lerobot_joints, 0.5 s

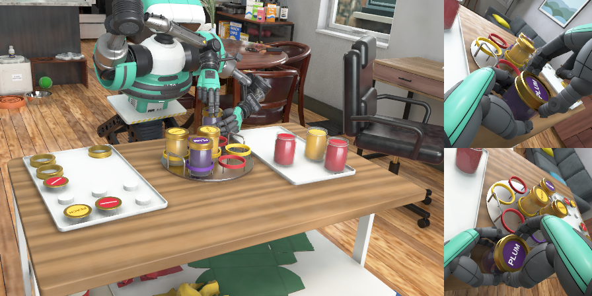R joints 151 13 -108 120 97 -92 134, 422 -1 104, 1 0 -100, 81 -59 1, 66, tips 14 5 124, 24 86 125, 6 86 125, -10 43 56, -22 42 51. L joints 34 58 -36 129 103 -27 32, 420 0 52, -33 -91 -26, -94 34 -2, 58, tips 16 -11 124, 21 -84 125, 4 -85 125, -12 -85 122, -27 -80 109. Torso joints 119. Base. Camera 1612 -965 580, -71 60 -37, 63 77 6
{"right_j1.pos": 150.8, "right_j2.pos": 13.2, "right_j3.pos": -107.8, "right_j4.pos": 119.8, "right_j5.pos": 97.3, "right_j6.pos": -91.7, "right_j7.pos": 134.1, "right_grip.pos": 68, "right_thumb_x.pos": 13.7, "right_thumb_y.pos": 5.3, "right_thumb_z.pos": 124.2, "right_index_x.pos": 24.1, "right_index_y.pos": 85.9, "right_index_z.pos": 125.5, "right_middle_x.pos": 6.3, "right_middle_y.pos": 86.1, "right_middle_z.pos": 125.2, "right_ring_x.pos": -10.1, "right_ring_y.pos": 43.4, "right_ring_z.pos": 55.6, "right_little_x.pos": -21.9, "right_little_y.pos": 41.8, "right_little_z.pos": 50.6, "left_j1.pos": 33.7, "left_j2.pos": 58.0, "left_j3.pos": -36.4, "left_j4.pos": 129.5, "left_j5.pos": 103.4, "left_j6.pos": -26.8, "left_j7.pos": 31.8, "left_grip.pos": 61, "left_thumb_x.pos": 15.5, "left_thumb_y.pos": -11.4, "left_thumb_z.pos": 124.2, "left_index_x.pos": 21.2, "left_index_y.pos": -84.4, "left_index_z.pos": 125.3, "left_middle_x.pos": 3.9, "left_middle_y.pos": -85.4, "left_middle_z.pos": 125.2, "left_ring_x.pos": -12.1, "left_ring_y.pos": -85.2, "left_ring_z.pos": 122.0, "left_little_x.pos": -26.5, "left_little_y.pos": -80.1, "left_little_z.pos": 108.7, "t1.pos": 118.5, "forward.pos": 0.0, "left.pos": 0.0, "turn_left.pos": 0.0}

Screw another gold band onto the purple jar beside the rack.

{"right_j1.pos": 150.6, "right_j2.pos": 14.7, "right_j3.pos": -107.7, "right_j4.pos": 121.6, "right_j5.pos": 94.7, "right_j6.pos": -90.1, "right_j7.pos": 130.0, "right_grip.pos": 77, "right_thumb_x.pos": 15.0, "right_thumb_y.pos": 0.6, "right_thumb_z.pos": 124.0, "right_index_x.pos": 24.2, "right_index_y.pos": 91.3, "right_index_z.pos": 125.5, "right_middle_x.pos": 6.3, "right_middle_y.pos": 91.5, "right_middle_z.pos": 125.1, "right_ring_x.pos": -10.3, "right_ring_y.pos": 43.7, "right_ring_z.pos": 55.4, "right_little_x.pos": -21.3, "right_little_y.pos": 41.3, "right_little_z.pos": 50.9, "left_j1.pos": 33.4, "left_j2.pos": 58.0, "left_j3.pos": -36.4, "left_j4.pos": 129.4, "left_j5.pos": 103.5, "left_j6.pos": -26.7, "left_j7.pos": 31.6, "left_grip.pos": 45, "left_thumb_x.pos": 14.4, "left_thumb_y.pos": -51.3, "left_thumb_z.pos": 113.2, "left_index_x.pos": 20.0, "left_index_y.pos": -62.2, "left_index_z.pos": 122.3, "left_middle_x.pos": 4.6, "left_middle_y.pos": -71.1, "left_middle_z.pos": 122.4, "left_ring_x.pos": -11.4, "left_ring_y.pos": -78.1, "left_ring_z.pos": 121.3, "left_little_x.pos": -27.7, "left_little_y.pos": -79.8, "left_little_z.pos": 108.8, "t1.pos": 118.5, "forward.pos": 0.0, "left.pos": 0.0, "turn_left.pos": 0.0}
